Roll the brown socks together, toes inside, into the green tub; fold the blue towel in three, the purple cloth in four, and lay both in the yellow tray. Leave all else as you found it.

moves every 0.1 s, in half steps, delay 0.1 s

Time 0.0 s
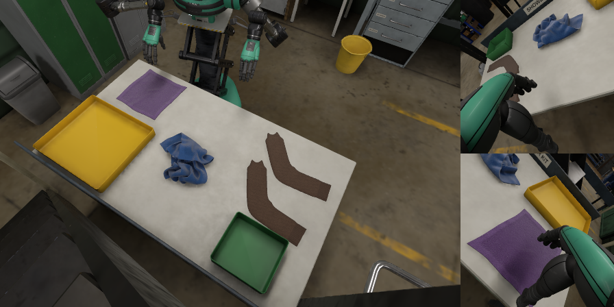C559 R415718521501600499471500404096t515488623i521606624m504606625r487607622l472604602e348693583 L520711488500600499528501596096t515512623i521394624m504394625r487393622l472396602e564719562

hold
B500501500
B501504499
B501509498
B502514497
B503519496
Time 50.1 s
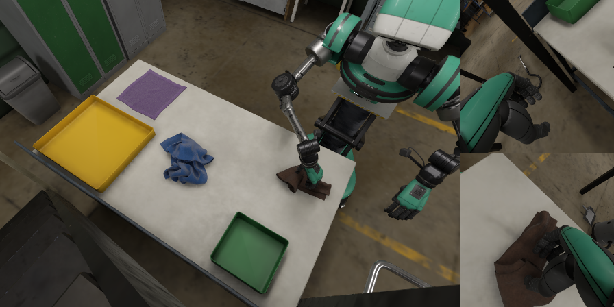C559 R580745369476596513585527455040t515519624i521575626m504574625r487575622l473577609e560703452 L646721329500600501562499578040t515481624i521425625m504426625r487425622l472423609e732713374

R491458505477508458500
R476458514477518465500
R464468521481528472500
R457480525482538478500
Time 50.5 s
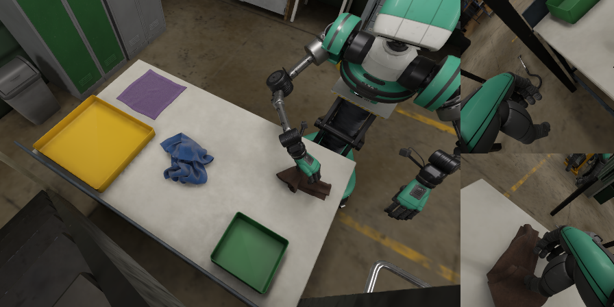C559 R579738370504600496584495446040t515519624i521574625m504574625r487575622l473577609e556707461 L646721328500600501562499578040t515481624i521425625m504426625r487425622l472423609e732713374

R457490525484546481500
R460498526485546483500
R465498523487540487500
R475498517492530491500
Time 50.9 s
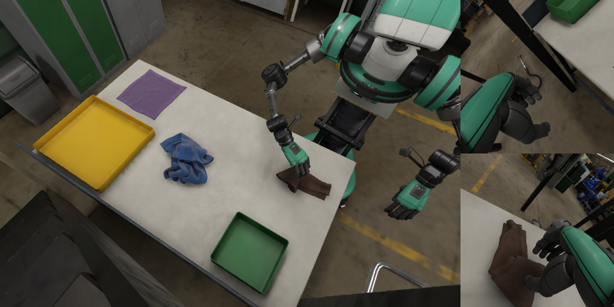C559 R571736375514597482562478425040t515519624i521574625m504574625r487575622l473577609e553713478 L646721329500600501562499578040t515481624i521425625m504426625r487425622l472423609e732713374

R485498509494518494500
R493500504498508497500
hold
R500500500500500500500
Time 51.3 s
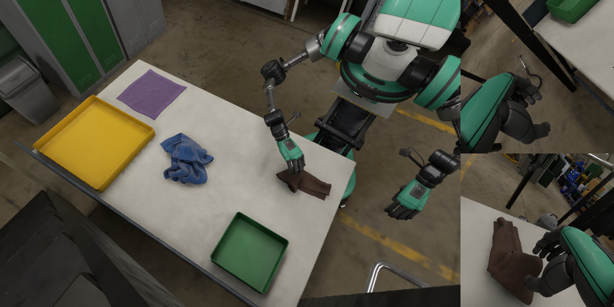C559 R568735376515596477552473419040t515519624i521574625m504574625r487575622l473577609e552715486 L646721329500600501562499578040t515481624i521425625m504426625r487425622l472423609e732713374

hold
R499510503t500499500i500502500m500502500r500502500l500501500
R495540508500496500500
R492564510500492500500
R491568512498490501500l500501500
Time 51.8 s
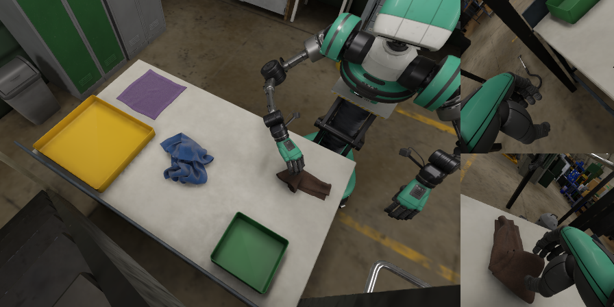C559 R567739377515596477553473420042t515519624i521575625m504575625r487576622l473577609e553716487 L646721329500600501562499578040t515481624i521425625m504426625r487425622l472423609e732713374

R492556510498492501500
R495536508
R498518504
R500510500
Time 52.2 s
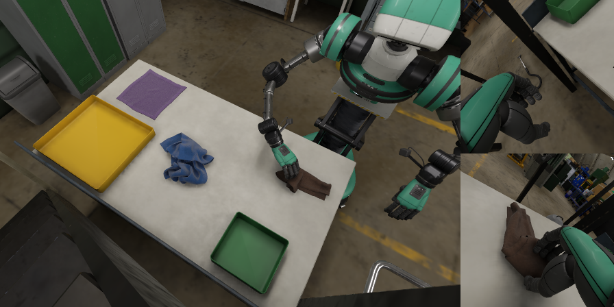C559 R566750379516596478557472423043t515518624i521576625m504576625r487577622l473578609e555719488 L646721329500600501562499578040t515481624i521425625m504426625r487425622l472423609e732713374

R502508499
R502506499
R502506499
R502506499
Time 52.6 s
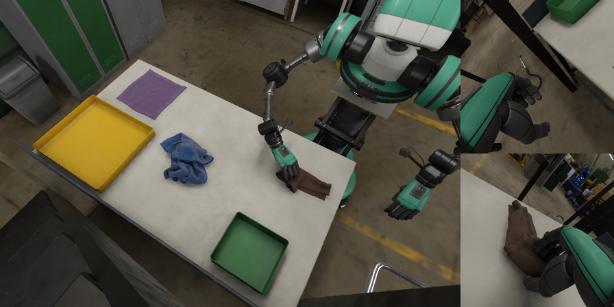C559 R566752379516596477557472423043t515518624i521576625m504576625r487577622l473578609e556719488 L646721329500600501562499578040t515481624i521425625m504426625r487425622l472423609e732713374

R502506499r500497500l500497500
R502506496t500505500i500498500m500499500r500494500l500495500
R504504495t500510499i500495500m500498500l500495500
R506504494t501515497i500493499m500496499
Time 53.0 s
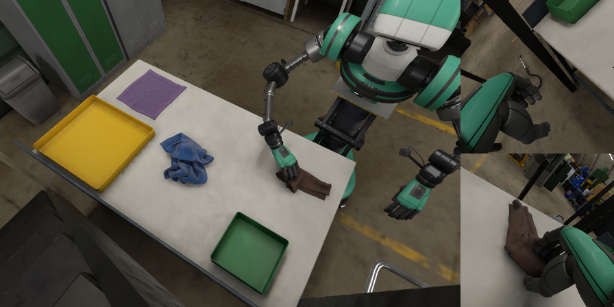C559 R566753378516596477557472423042t515519624i521576625m504576625r487574622l473576609e556720488 L646721329500600501562499578040t515481624i521425625m504426625r487425622l472423609e732713374

R503502494t501511498i500494499m500496499r500497500l500497500
R504502495t501511497i500492498m500495499r500497500l500496500
R504502495t500507498i500493499m500496500r500497500
R506504494t500506499m500497500r500497500l500497500
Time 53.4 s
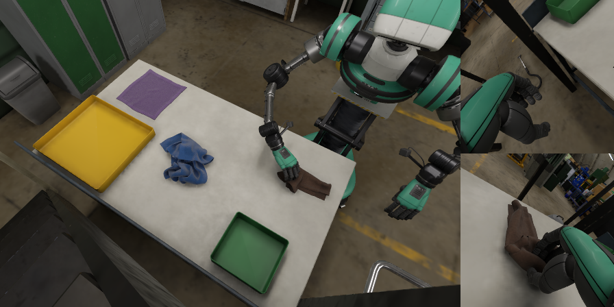C559 R567753377516596477557472423022t516533622i521569624m504571624r487569622l473571609e556720487 L646721329500600501562499578040t515481624i521425625m504426625r487425622l472423609e732713374

R506504494t500504499i500496500m500497500r500497500l500497500
R506504494t500503500i500496500r500497500l500497500
R504504495t500503500i500496500m500498501r500497500l500497500
R504504495t500504500i500496500m500498501r500497500l500497500
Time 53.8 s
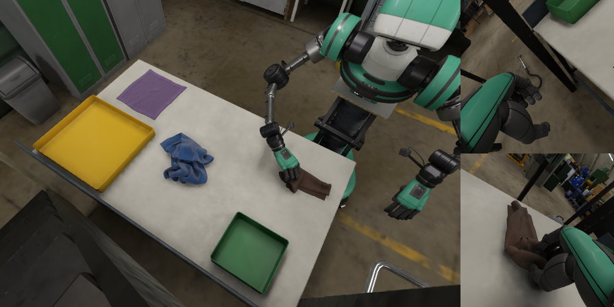C559 R568753376516596477557472423011t516539621i521563624m504566624r487565622l473568609e557720486 L646721329500600501562499578040t515481624i521425625m504426625r487425622l472423609e732713374

R504504495m500498500r500497500l500497500
R506504494t501505499i500496500m500497500r500497500l500497500
R504504495t501505498i500496499m500497500r500497500l500497500
R502506496t501506498i500496499l500497500
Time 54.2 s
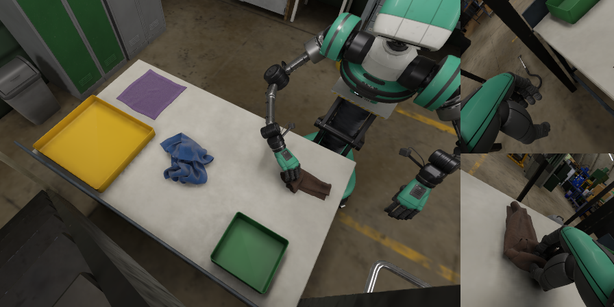C559 R569753375516596477557472423007t516540621i521561624m504563624r487562622l473564609e557720485 L646721329500600501562499578040t515481624i521425625m504426625r487425622l472423609e732713374

Ri500496499m500498500r500498500
Rl500498500
Rt501506498i500496499m500498500
Rr500499500
Rt501507498
Ri500496499
R500498500501498502500r500499500l500499500
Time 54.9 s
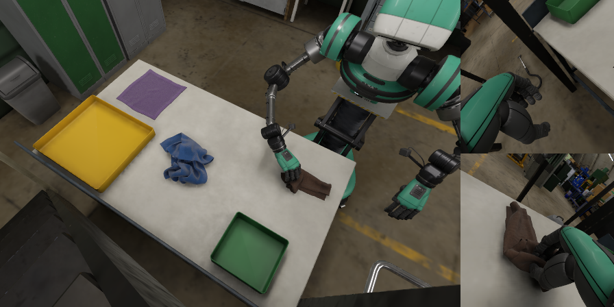C559 R569753374516596477557472423004t516540622i521559624m504561624r487558622l472560609e557720485 L646721329500600501562499578040t515481624i521425625m504426625r487425622l472423609e732713374

R502496496506492506500i500495499m500498499
R506490494511484510500t501507498r500499500
R508476490516474516500
R508464490522466522500m500498500r500499500l500499500
